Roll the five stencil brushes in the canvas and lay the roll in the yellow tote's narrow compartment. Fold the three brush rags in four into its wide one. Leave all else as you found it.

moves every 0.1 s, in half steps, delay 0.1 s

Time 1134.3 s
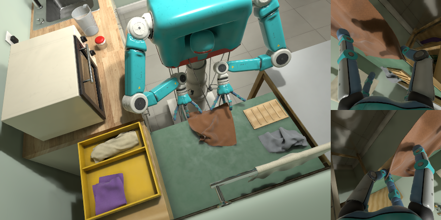C561 R497752373516570431515429431000t500495624i576500622m500503627r424500622e439689364 L552746382514567427487574566082t500548623i590500614m500453623r405500609e616708428

L498496504
L498496506t500495500m500505500
Lt500495500m500505500
L500498504t500495500m500505500
Lt500495500m500505500
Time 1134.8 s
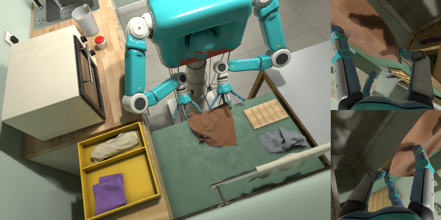C561 R497752373516570431515429431000t500495624i576500622m500503627r424500622e439689364 L551746383514567428487574566065t500539623i596500609m500460624r405500610e616708428

L500498504t500494500m500505500
L498498504502500500500t500494500m500506500
Lt500494500m500506500e500496494
Lt500494500m500506500
L500498502502500500500t500494500m500506500
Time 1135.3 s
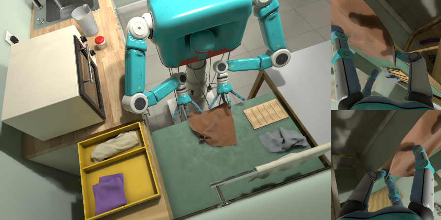C561 R497752373516570431515429431000t500495624i576500622m500503627r424500622e439689364 L551746383514568428487573567051t500532623i596500609m500467624r405500610e616708428

Lt500494500m500506500
L500498502502500500500t500494500m500506500
L500500502t500494500m500506500
L500500502502500500500t500494500m500506500
L500502504t500494500m500506500
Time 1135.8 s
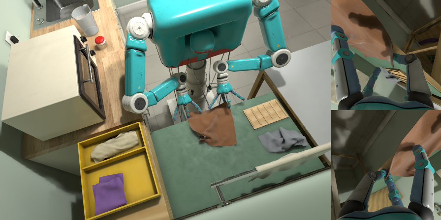C561 R497752373516570431515429431000t500495624i576500622m500503627r424500622e439689364 L551747384514569429487572568034t500523624i596500609m500475624r405500610e616708428

L500502504502500502500t500494500m500506500
L500502504t500494500m500506500
L498502504502500500500t500494500m500506500
L498504506t500494499m500506499
L498502506502500500500t500494499m500507499
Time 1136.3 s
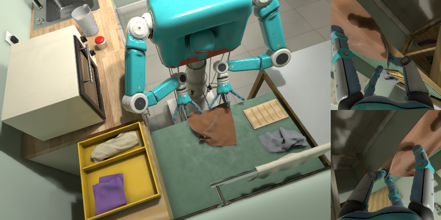C561 R497752373516570431515429431000t500495624i576500622m500503627r424500622e439689364 L551748385514571431487571570017t500514624i596500609m500483624r405500610e616708428

L500502504t500494500m500506500
L500502504502500500500m500505500
L500502504502500500500t500496500m500505500
L498502504t500495500m500506500
L498502506502500500500t500495500m500506500
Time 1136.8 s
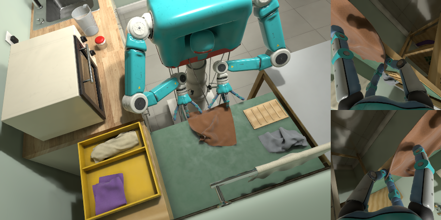C561 R497752373516570431515429431000t500495624i576500622m500503627r424500622e439689364 L551749386513572432487569571003t500506623i596500609m500491624r405500610e616709429

L498502506t500495500m500506500
L500502504502500502500t500494499m500509501
L500502504m500510500
Lt500490494i499500500m500515491r499500499
Lt500483489i497500503m500528483r502500502
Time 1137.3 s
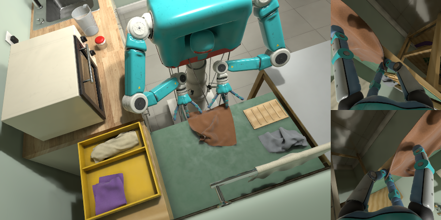C561 R497752373516570431515429431000t500495624i576500622m500503627r424500622e439689364 L551750387513573433486568572000t500504625i596500609m500493628r405500610e616709430

Lt500477484i495500504m500536475r505500504
Lt500479486i495500504m500535476r506500505
Li495500504r506500505
Li495500504r505500504
Li494500504r504500503
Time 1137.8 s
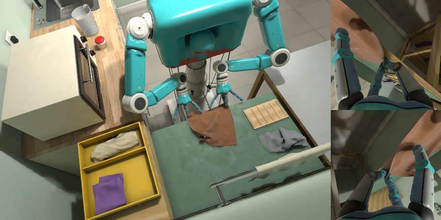C561 R497752373516570431515429431000t500495624i576500622m500503627r424500622e439689364 L551750387513573433486568572000t500502624i590500614m500494627r411500615e616709430

L500498502r503500502
R500494500502500500500 L500496500i494500504
R500480496504498500500 L500482496504500504500i494500503
R502466490508496500500e494468480 L502466492506502508500i494500503r501500501
R502458488510496500500 L504458490506504510500i496500502r502500501e520480484
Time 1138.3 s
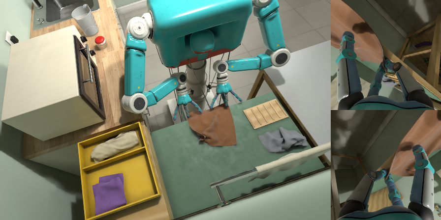C561 R497749373517572433516431430000t500495624i576500622m500503627r424500622e438685362 L551748386511575434485567573000t500502624i582500619m500494627r415500618e618708429

R502456488510496500500 L506458488506504510500i496500502
R504456488510496500500 L504456486506502510500i496500502r501500500
R504454486512496502500 L504454488506502512500
R504452482512496502500 L504452488506504512500
R504450482512496500500e484446482 L504450486508504512500
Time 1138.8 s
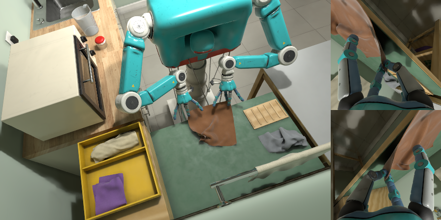C561 R498737369519579442520439423000t500496624i576500622m500503627r424500622e434673356 L552736383501579439481560577000t500502624i576500622m500494627r420500621e623703426

R504448482512496500500e488440482 L504448484510502510500
R504444480514496502500 L506444482510500508500
R506440476514494504500 L506440480510496506500e502474468
R506438474512494504500 L506438480512494504500e496472462
R508438474514494504500 L504438480514494504500
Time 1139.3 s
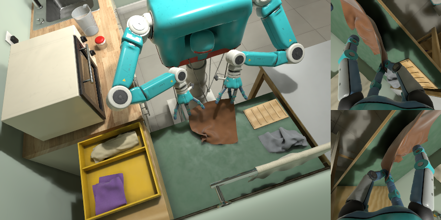C561 R500723363519586453524449417000t500496624i576500622m500503627r424500622e429655352 L553721378494584446476551583000t500502624i576500622m500494627r420500621e625696418

R508436472514494504500 L506436480514494504500
R510436468514494504500 L506434482514494504500e501452454
R510436466514492506500 L504436488514494504500e509430446
R512436462514486506500 L502436494514488506500t500480486e507426448
R516436460512478506500t500519487 L500436500514480506500e501428454
